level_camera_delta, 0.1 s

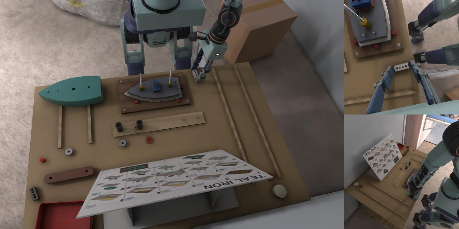R 158 723 574, -20 98 -5, -26 0 97, 54. Base. Camera 747, 7 89 46, 100 -7 0

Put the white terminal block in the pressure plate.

R500500500500500500480 B500500500
